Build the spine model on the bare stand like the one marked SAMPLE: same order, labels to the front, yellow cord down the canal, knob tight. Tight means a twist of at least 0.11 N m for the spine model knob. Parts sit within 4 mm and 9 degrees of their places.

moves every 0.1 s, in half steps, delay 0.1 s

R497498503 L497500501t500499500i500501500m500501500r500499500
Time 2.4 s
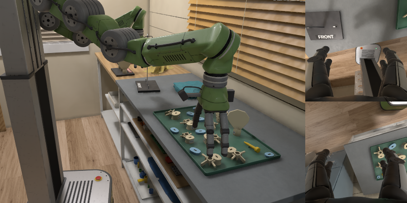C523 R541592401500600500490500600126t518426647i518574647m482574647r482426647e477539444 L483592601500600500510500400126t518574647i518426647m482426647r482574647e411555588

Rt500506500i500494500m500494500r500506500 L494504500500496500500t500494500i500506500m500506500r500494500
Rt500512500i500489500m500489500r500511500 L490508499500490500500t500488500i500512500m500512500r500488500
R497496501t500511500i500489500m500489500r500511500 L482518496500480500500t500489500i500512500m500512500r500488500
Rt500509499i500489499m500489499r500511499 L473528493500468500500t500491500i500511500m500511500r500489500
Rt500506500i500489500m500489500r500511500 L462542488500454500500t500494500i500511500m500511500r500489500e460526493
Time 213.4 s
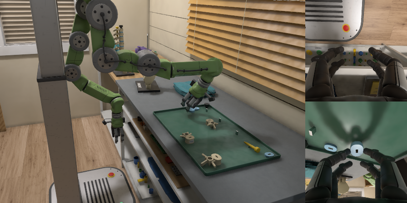C523 R547627549467590529432499427029t518480647i518525647m482518646r482482646e494567510 L449714600500600500465500594059t518538646i518462647m482462646r482538647e393601583

R465404570491514496500
R461402579489516495500t500504499i500495499m500497500r500503499
R461402585491516496500t500508498i500490498m500492498r500508498
R460404587493518495500t500511497i500485496m500487496r500513496
R461404590495520496500t500509497i500486496m500491497r500509497
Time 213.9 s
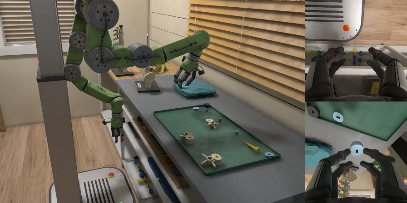C523 R539604568475593526423497436027t518481646i518524646m482515645r482486645e487560517 L449714600500600500465500594059t518538646i518462647m482462646r482538647e393601583

R461408590495520496500t500506498i500490497m500498499r500501499
R460410592498518495500t500504499i500493498m500505502r500495502
R457414593502518495500t500503499i500495499m500507503r500493503
R455414594504518495500t500502499i500496499m500507502r500494502
R455418594503520497500r500495501
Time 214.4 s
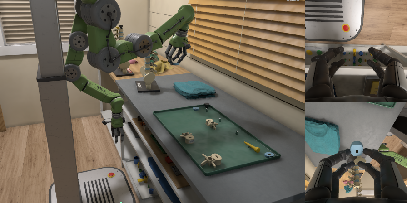C523 R527578595486595528412501452028t518480647i518524647m482514645r482486645e486551529 L449714600500600500465500594059t518538646i518462647m482462646r482538647e393601583

R454422596505520498500i500497500m500504501
R451426597509518500500t500502500i500498500r500497501e495468557
R447428597511516500500
R443432595510516502500
R442438593510518502500m500501500
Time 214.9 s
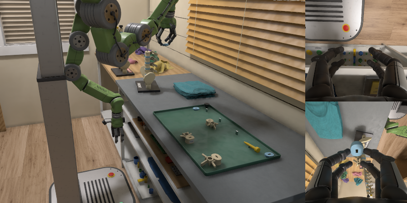C523 R516560619491594534406503466029t518480647i518525647m482518646r482482646e485542546 L449714600500600500465500594059t518538646i518462647m482462646r482538647e394600583

R444440589510516502500r500499500
R447448582512514503500t500501499
R452456571512512503500m500501500
R457466558509510504500i500498499
R465470546507508503500
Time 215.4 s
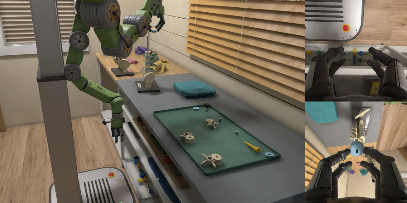C523 R502547641493591542402502479029t518480647i518525647m482519646r482481646e481536560 L449714600500600500465500594059t518538646i518462647m482462647r482538647e394600583

R469478537507506503500t500504499i500494498m500497499r500503499
R473484532507504503500t500506498i499491498m500493498r500507498
R481492524505504502500t500508497i499489497m500492497r500508497
R485500515t500506499i499491498m500495499r500504499
R491506507t500503500i499495499m500501501r500498501
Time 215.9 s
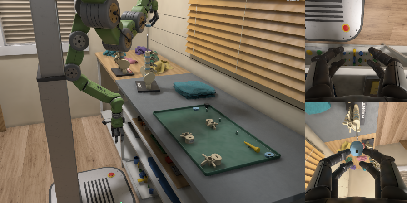C523 R494543651493589546401500484027t518481646i518524646m482512644r482488644e478534565 L449714600500600500465500594059t518538646i518462647m482462646r482538647e394600583

R496508500t500503499
R499508497t500503499i499496499m500504501r500496501
Ri499497499m500503501
R500502496t500502500m500503501r500497501
Ri499498500m500503501
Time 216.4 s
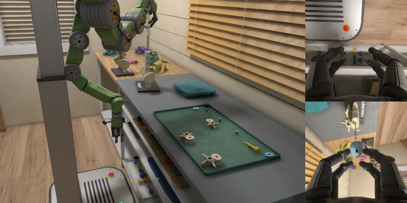C523 R494545652493588546401500484029t518480647i518524646m482516646r482484646e478536565 L449714600500600500465500594059t518538646i518462647m482462646r482538647e394600583

Ri499498500
Ri499498500r500498500
R499498497t500501499i499498499
Rm500501500
hold
hold
